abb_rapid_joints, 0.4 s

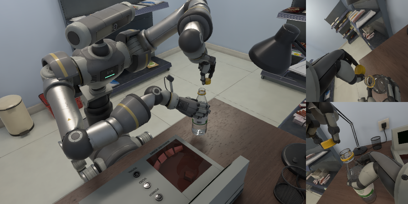R joints 104 18 -85 116 -158 55 -43, 599 195 143, 1 88 -47, 100 -2 0, 49, tips 14 9 104, 19 67 105, 3 73 105, -10 72 102, -23 66 92. L joints 161 35 -119 104 -74 115 -30, 597 217 244, 0 0 -100, 9 -100 0, 15, tips 13 -20 104, 12 -57 105, 6 -37 53, -9 -35 47, -18 -35 43. Torso joints 150. Camera 1021 -383 661, -64 51 -58, 65 76 -6
T_ROB_R: MoveAbsJ [104.2,18.4,-84.8,115.9,-158.2,54.8,-43.4], vmax, fine, tool0;
T_ROB_R: g_MoveTo 49.0;
T_ROB_R: Set_thumb [14.1,8.6,104.5];
T_ROB_R: Set_index [18.6,67.0,105.4];
T_ROB_R: Set_middle [3.3,73.5,105.0];
T_ROB_R: Set_ring [-10.1,72.4,101.8];
T_ROB_R: Set_little [-23.1,65.9,91.9];
T_ROB_L: MoveAbsJ [160.9,35.0,-118.7,103.8,-74.5,114.8,-30.1], vmax, fine, tool0;
T_ROB_L: g_MoveTo 14.8;
T_ROB_L: Set_thumb [13.1,-19.9,104.2];
T_ROB_L: Set_index [12.2,-57.3,105.0];
T_ROB_L: Set_middle [5.7,-37.4,52.8];
T_ROB_L: Set_ring [-8.8,-35.1,47.2];
T_ROB_L: Set_little [-18.3,-35.4,42.7];
Set_torso [149.5];

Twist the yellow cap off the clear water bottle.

T_ROB_R: MoveAbsJ [104.1,18.5,-84.8,116.0,-158.7,54.9,-43.3], vmax, fine, tool0;
T_ROB_R: g_MoveTo 52.6;
T_ROB_R: Set_thumb [13.6,6.7,104.5];
T_ROB_R: Set_index [18.7,69.9,105.4];
T_ROB_R: Set_middle [3.2,76.7,105.1];
T_ROB_R: Set_ring [-10.1,75.5,101.7];
T_ROB_R: Set_little [-23.2,69.1,92.0];
T_ROB_L: MoveAbsJ [164.1,46.5,-120.5,112.6,-87.3,109.7,-49.5], vmax, fine, tool0;
T_ROB_L: g_MoveTo 0.0;
T_ROB_L: Set_thumb [15.1,-42.2,97.2];
T_ROB_L: Set_index [15.9,-34.3,96.9];
T_ROB_L: Set_middle [5.7,-37.0,53.4];
T_ROB_L: Set_ring [-8.5,-34.9,47.5];
T_ROB_L: Set_little [-17.9,-35.4,42.5];
